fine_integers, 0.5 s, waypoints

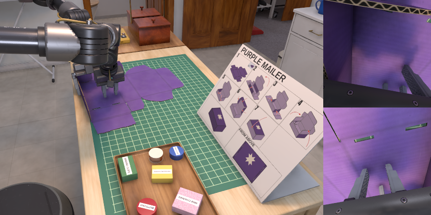R 554 -80 20, 2 25 -97, -99 10 0, 36. L 503 -6 15, -1 -26 -97, 99 -11 2, 109. Base. Camera 259 -1010 624, 41 70 -58, 86 -51 0
55350,-7988,2003,-19715,21807,2584,3603,50318,-592,1539,21966,19543,-2658,10933,0,0,0

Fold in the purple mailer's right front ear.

51886,-10546,10043,-20716,21430,1679,914,50474,-541,192,22073,19666,-2877,11000,0,0,0
